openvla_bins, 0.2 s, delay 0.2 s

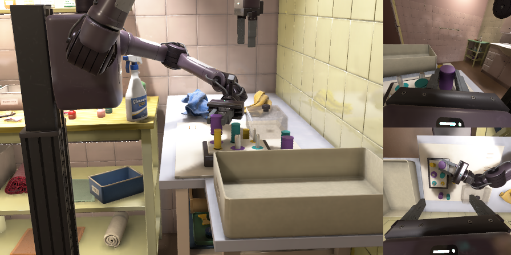R 159 -252 1229, 2 96 28, -13 -28 95, 110. L 76 -21 1267, -35 39 -85, -93 -9 35, 34. Base. Camera 457, -2 -96 -28

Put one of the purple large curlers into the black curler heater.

128 128 128 128 128 128 255 128 134 130 128 128 128 64 128 128 128
